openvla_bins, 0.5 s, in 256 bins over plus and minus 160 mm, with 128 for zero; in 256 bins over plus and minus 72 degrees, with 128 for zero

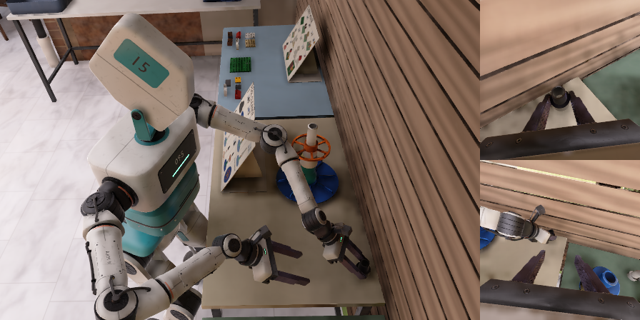R 174 311 1089, 81 35 48, 12 70 -71, 76. L 410 362 1261, 69 67 28, -39 66 -64, 47. Base. Camera 1212, -5 -71 -71

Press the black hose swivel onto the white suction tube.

128 128 128 128 128 128 151 104 45 104 128 128 129 74 128 128 128
